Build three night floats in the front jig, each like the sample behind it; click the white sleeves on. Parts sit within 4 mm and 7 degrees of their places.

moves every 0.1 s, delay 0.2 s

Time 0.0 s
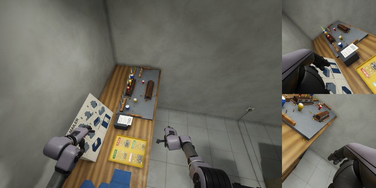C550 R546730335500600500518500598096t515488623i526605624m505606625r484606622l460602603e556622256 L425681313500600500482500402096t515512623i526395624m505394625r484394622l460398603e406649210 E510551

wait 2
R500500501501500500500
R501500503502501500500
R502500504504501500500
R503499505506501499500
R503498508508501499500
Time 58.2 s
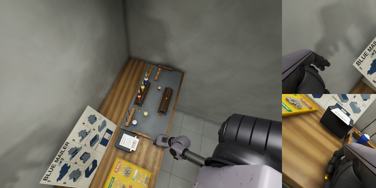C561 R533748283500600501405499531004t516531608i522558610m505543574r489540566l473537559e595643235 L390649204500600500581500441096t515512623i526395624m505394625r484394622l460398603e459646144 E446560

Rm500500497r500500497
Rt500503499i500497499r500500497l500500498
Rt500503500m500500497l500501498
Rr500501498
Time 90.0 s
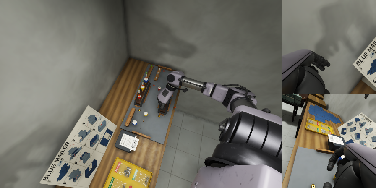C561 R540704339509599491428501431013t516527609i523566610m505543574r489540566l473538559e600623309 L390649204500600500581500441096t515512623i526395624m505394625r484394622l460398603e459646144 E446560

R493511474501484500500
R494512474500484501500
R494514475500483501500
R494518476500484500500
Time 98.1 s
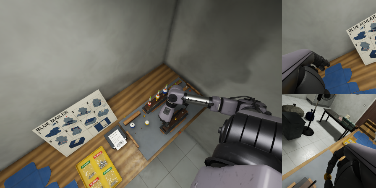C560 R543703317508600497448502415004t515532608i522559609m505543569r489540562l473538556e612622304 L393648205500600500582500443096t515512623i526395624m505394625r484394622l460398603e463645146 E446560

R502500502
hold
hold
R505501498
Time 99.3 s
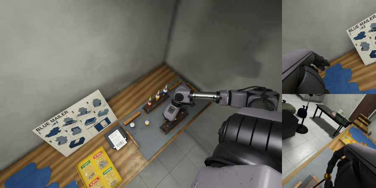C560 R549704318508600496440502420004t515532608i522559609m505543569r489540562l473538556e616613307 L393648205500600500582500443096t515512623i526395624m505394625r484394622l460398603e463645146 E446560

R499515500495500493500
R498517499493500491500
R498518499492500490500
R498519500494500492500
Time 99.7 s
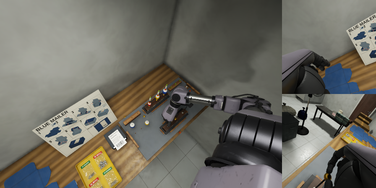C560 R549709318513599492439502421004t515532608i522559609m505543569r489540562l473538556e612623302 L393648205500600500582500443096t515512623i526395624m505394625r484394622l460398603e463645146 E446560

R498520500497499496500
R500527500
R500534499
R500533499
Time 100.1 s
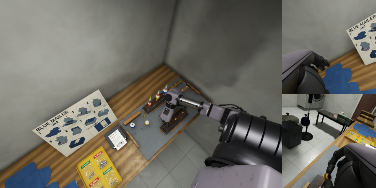C560 R548718317523596483440501420004t515532608i522559609m505543569r489540562l473538556e600635297 L393648205500600500582500443096t515512623i526395624m505394625r484394622l460398603e463645146 E446560

R500527500
R500516501
hold
hold
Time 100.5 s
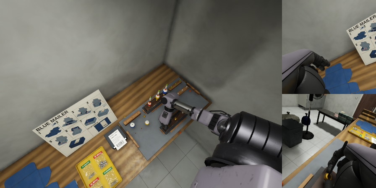C560 R548732317524596483440501420004t515532608i522559609m505543569r489540562l473538556e588643292 L393648205500600500582500443096t515512623i526395624m505394625r484394622l460398603e463645146 E446560

hold
hold
hold
Rt501501500r500500499
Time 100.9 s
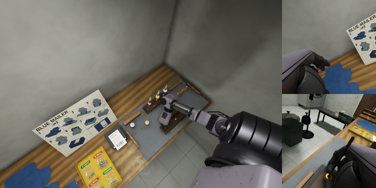C560 R548732317524596484440501420004t515532608i522559609m505543569r489540562l473538556e588643292 L393648205500600500582500443096t515512623i526395624m505394625r484394622l460398603e463645146 E446560

Rt500501500i500499500r500500499
Rt500499500i500501500r500500501
Rr500500501
Rt500499500i500501500
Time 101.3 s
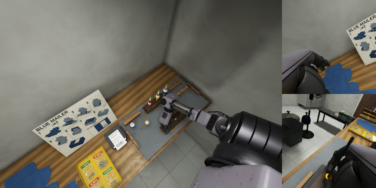C560 R548732317524596484440501420004t515532608i522559609m505543569r489540562l473538556e588643292 L393648205500600500582500443096t515512623i526395624m505394625r484394622l460398603e463645146 E446560

Rt500498500i500502500
Rt500496500i500504500
Rt500497500i500504500m500500501l500500501
Rm500500503r500500502l500500502
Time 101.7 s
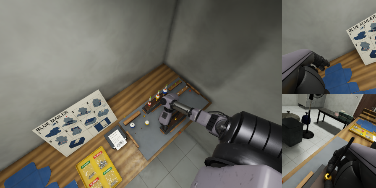C560 R548732317524596484440501420006t515531608i522561610m505543569r489540563l473538556e588643292 L393648205500600500582500443096t515512623i526395624m505394625r484394622l460398603e463645146 E446560

Rm500500504r500500503l500500503
R499500501500501500500i500501500
R494498504501505500500m500500502
R490495510502509501500r500500501
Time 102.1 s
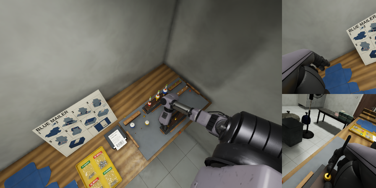C560 R548732317524596484440501420011t515528608i522564610m505543572r489540564l473538558e588643292 L393648205500600500582500443096t515512623i526395624m505394625r484394622l460398603e463645146 E446560

R489490518503513502500
R492486524504515502500l500499501
R496484528504516502500
R500485527504517502500
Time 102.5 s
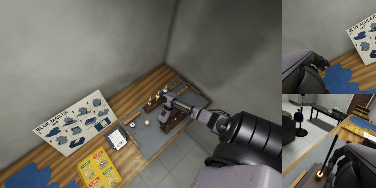C560 R545730321521596483431502428011t515528608i523565610m505543574r489540566l473538559e590642295 L393648205500600500582500443096t515512623i526395624m505394625r484394622l460398603e463645146 E446560

R504485527504517502500
R509484527504516502500
R512484525504516503500
R516484524504517503500
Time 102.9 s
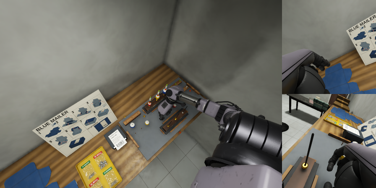C560 R544723333514598485415504448011t515528608i523565610m505543574r489540566l473537560e598634302 L393648205500600500582500443096t515512623i526395624m505394625r484394622l460398603e463645146 E446560

R520485520504517502500
R522487517504517502500
R525489513504516503500
R526491511504516502500
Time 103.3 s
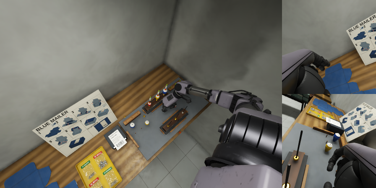C560 R550716344508599488404504471011t515528608i523565610m505543574r489540566l473537560e609620309 L393648205500600500582500443096t515512623i526395624m505394625r484394622l460398603e463645146 E446560

R522494507503513502500
R515497503502509501500
R509499501
R503500500501501500500
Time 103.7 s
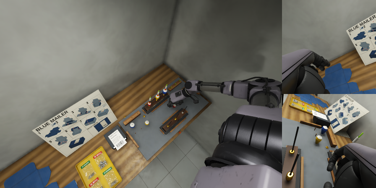C560 R560713348502600492400502493011t515528608i523565610m505543574r489540566l473537560e616604314 L393648205500600500582500443096t515512623i526395624m505394625r484394622l460398603e463645146 E446560

hold
hold
hold
hold
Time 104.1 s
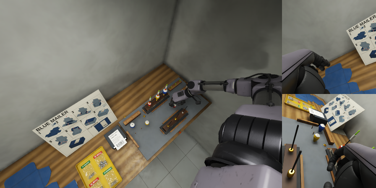C560 R562712349502600494400502497011t515528608i523565610m505543574r489540566l473537560e617601315 L393648205500600500582500443096t515512623i526395624m505394625r484394622l460398603e463645146 E446560

R500500499
R499500499
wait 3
Rt500499502i500502503
Rt500492509i501510511
Rt500478515i502525516
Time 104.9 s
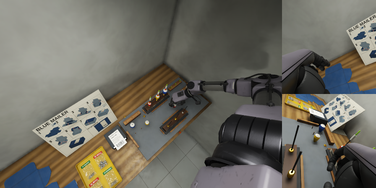C560 R562712349502600494400502497011t515528608i523565610m505543574r489540566l473537560e617602315 L393648205500600500582500443096t515512623i526395624m505394625r484394622l460398603e463645146 E446560

Rt500470514i503534512
Rt501470507i503528504
hold
Rt500490498
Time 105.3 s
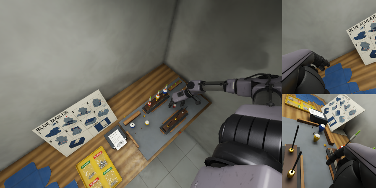C560 R562712349502600494400502497052t515503625i525596627m505543574r489540566l473537560e617602315 L393648205500600500582500443096t515512623i526395624m505394625r484394622l460398603e463645146 E446560

hold
Ri500501500
hold
hold
